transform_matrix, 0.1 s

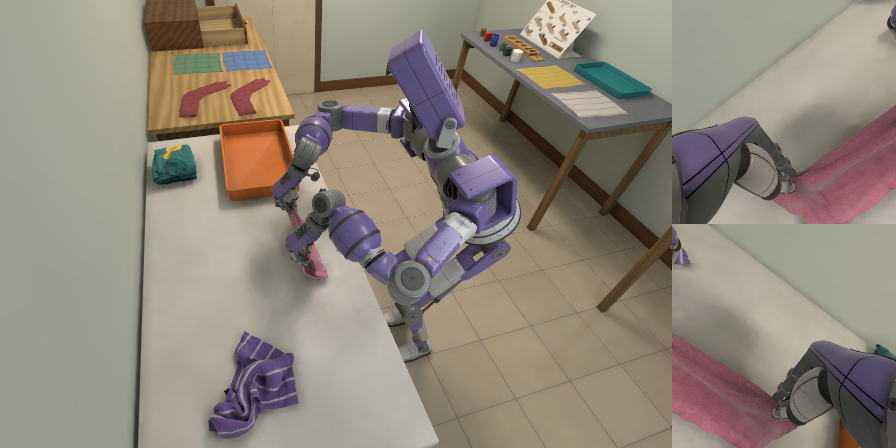R 540 -116 109, -20 0 -98, 98 0 -20, 1, tips 15 36 125, 21 51 126, 4 52 126, -13 47 122. L 540 95 110, -20 0 -98, -98 0 20, 0, tips 15 -38 125, 22 -52 126, 4 -50 125, -13 -47 121. Base. Camera 715 852 1034, -23 -66 -71, -96 28 5
right matrix: 0.001 0.980 -0.197 0.540 1.000 -0.001 -0.001 -0.116 -0.001 -0.197 -0.980 0.109; gripper: 0.001; thumb: 0.015 0.036 0.125; index: 0.021 0.051 0.126; middle: 0.004 0.052 0.126; ring: -0.013 0.047 0.122
left matrix: 0.001 -0.980 -0.199 0.540 -1.000 -0.001 0.002 0.095 -0.002 0.199 -0.980 0.110; gripper: 0.000; thumb: 0.015 -0.038 0.125; index: 0.022 -0.052 0.126; middle: 0.004 -0.050 0.125; ring: -0.013 -0.047 0.121
base: 0.000 0.000 0.000

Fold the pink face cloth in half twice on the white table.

right matrix: 0.001 0.970 -0.243 0.558 1.000 0.000 0.003 -0.115 0.003 -0.243 -0.970 0.103; gripper: 0.000; thumb: 0.020 0.074 0.106; index: 0.019 0.029 0.115; middle: 0.005 0.041 0.121
left matrix: 0.000 -0.970 -0.244 0.559 -1.000 -0.002 0.006 0.096 -0.006 0.244 -0.970 0.103; thumb: 0.019 -0.075 0.106; index: 0.019 -0.030 0.115; middle: 0.005 -0.042 0.120; ring: -0.013 -0.047 0.122
